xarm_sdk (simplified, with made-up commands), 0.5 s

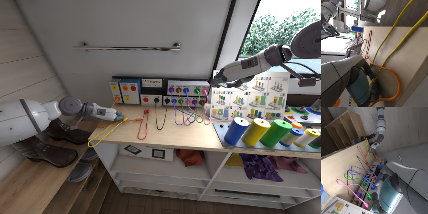R 707 -280 253, 64 -6 -77, 9 100 -1, 14, tips 24 34 133, 26 82 136, 9 54 93. L 790 276 6, 72 -11 -69, 15 99 0, 1, tips 24 -43 133, 27 -73 134, 9 -55 79. Base. Head 0 35. Camera 262 0 455, 81 0 -58, 0 -100 0
right.set_servo_cartesian([707.0, -279.8, 253.0, -179.2, 39.7, 175.6])
right.set_gripper_position(97)
right.move_thumb(24.2, 33.9, 132.7)
right.move_index(25.6, 82.1, 135.6)
right.move_middle(8.9, 53.8, 92.7)
left.set_servo_cartesian([790.4, 276.1, 6.2, -179.7, 46.6, 171.8])
left.set_gripper_position(6)
left.move_thumb(23.9, -43.0, 132.7)
left.move_index(27.0, -73.1, 133.7)
left.move_middle(8.8, -55.4, 79.0)
base.move(0.0, 0.0, 0.0)
head.move(-0.1, 35.5)

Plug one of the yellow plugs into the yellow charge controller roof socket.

right.set_servo_cartesian([707.9, -279.6, 252.5, -179.2, 39.7, 175.6])
right.set_gripper_position(98)
right.move_thumb(24.3, 33.4, 133.4)
right.move_index(25.6, 82.1, 135.5)
right.move_middle(8.9, 53.8, 92.8)
left.set_servo_cartesian([826.3, 254.4, 39.0, -179.7, 37.6, 173.5])
left.set_gripper_position(0)
left.move_thumb(25.6, -52.7, 128.5)
left.move_index(28.6, -65.1, 130.6)
left.move_middle(8.8, -56.4, 79.1)
